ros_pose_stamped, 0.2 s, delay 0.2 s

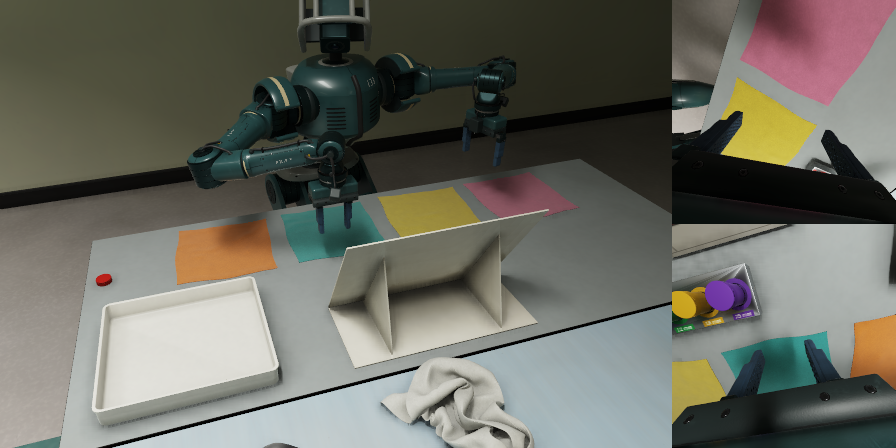R 412 -247 112, -1 1 -100, -25 -97 -1, 56. L 399 250 170, -1 0 -100, 100 0 -1, 110. Base. Camera 1371 -813 807, -73 43 -53, 52 85 -2
right_pose: {position: {x: 0.4120, y: -0.2471, z: 0.1121}, orientation: {x: -0.992, y: 0.124, z: 0.003, w: 0.004}}
right_gripper: {position: 0.0561}
left_pose: {position: {x: 0.3987, y: 0.2501, z: 0.1698}, orientation: {x: -0.709, y: -0.705, z: 0.001, w: 0.003}}
left_gripper: {position: 0.1100}
base: {forward: 0.0000, left: 0.0000, turn_left: 0.000}

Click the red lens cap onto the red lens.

right_pose: {position: {x: 0.3622, y: -0.3287, z: 0.1085}, orientation: {x: -0.992, y: 0.123, z: 0.004, w: 0.004}}
right_gripper: {position: 0.0601}
left_pose: {position: {x: 0.3986, y: 0.2498, z: 0.1696}, orientation: {x: -0.709, y: -0.705, z: 0.001, w: 0.003}}
base: {forward: 0.0000, left: 0.0001, turn_left: 0.000}
